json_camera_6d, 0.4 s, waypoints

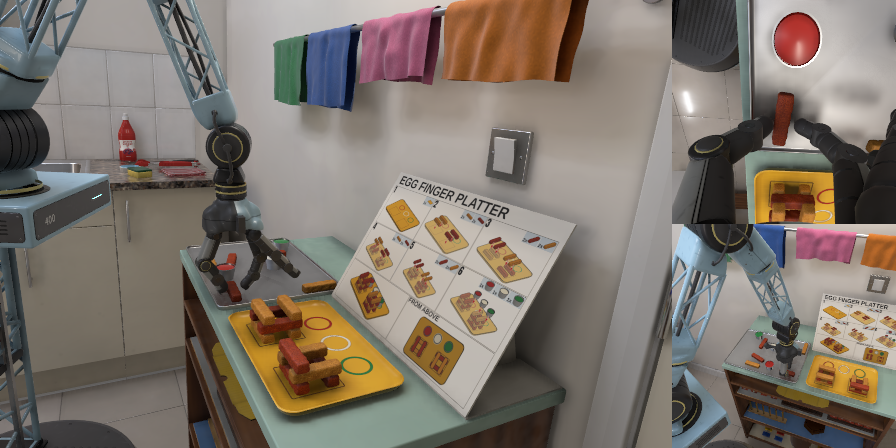R -209 117 964, -3 96 28, 88 -11 46, 25, tips 0 -26 176, 30 124 157, 0 23 178, -30 122 159. Camera 1277, 5 -96 -27
{"arm": {"position": [-0.209, 0.117, 0.964], "rotation": [-0.474, -0.255, 0.843, 0.880, -0.106, 0.463], "gripper": 0.025, "thumb": [0.000, -0.026, 0.176], "index": [0.030, 0.124, 0.157], "middle": [0.000, 0.023, 0.178], "ring": [-0.030, 0.122, 0.159]}}

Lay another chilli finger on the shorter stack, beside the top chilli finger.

{"arm": {"position": [-0.212, 0.123, 0.966], "rotation": [-0.391, -0.261, 0.883, 0.920, -0.084, 0.383], "gripper": 0.026, "thumb": [0.000, -0.025, 0.175], "index": [0.030, 0.124, 0.157], "middle": [0.000, 0.022, 0.178], "ring": [-0.030, 0.126, 0.156]}}
